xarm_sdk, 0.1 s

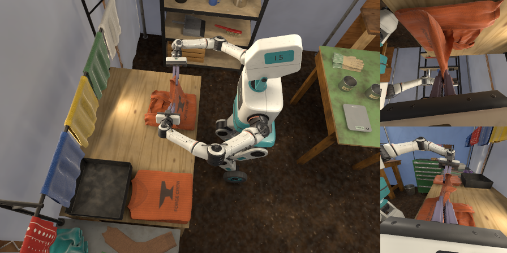R 529 -96 1006, -6 95 -30, 99 3 -10, 5. L 527 68 1006, -7 -89 -45, 99 -3 -11, 4. Base. Camera 430 864 2304, -1 -46 -89, -100 -8 6
right.set_servo_cartesian([528.7, -96.0, 1005.7, -161.1, -71.3, 74.0])
right.set_gripper_position(30)
left.set_servo_cartesian([527.2, 67.7, 1006.3, -165.6, 62.6, 101.4])
left.set_gripper_position(29)
base.move(0.0, 0.0, 0.0)

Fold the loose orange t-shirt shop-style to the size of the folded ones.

right.set_servo_cartesian([529.8, -96.1, 1004.2, -159.8, -71.2, 72.4])
right.set_gripper_position(44)
left.set_servo_cartesian([529.0, 67.8, 1005.7, -165.0, 62.3, 101.6])
left.set_gripper_position(44)
base.move(-0.1, 0.0, 0.0)
